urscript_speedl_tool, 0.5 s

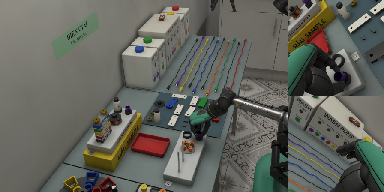R 389 590 1679, 0 100 0, -94 0 35, 96, tips 15 -12 123, 21 106 124, 4 106 125, -13 107 122, -28 104 102. L 156 860 982, -1 100 0, 93 1 -37, 10, tips 15 -29 124, 16 -62 126, 6 -45 62, -10 -43 56, -22 -42 51. Base. Camera 929, -5 56 83, 100 8 0

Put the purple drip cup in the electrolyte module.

speedl(in_tool([0.000, 0.000, 0.000, 0.00, 0.00, 0.00]), a=5) # right
rq_move(0) # right
set_thumb([0.000, 0.000, 0.000]) # right
set_index([0.000, 0.000, 0.000]) # right
set_middle([0.000, 0.000, 0.000]) # right
set_ring([0.000, 0.000, 0.000]) # right
set_little([0.000, 0.000, 0.000]) # right
speedl(in_tool([0.014, -0.033, -0.055, 0.00, 0.00, 0.00]), a=5) # left
rq_move(205) # left
set_thumb([0.001, 0.011, 0.001]) # left
set_index([-0.002, -0.016, 0.001]) # left
set_middle([0.000, 0.002, 0.010]) # left
set_ring([0.001, 0.000, 0.006]) # left
set_little([0.000, 0.003, 0.005]) # left
set_base([0.000, 0.000, 0.000])
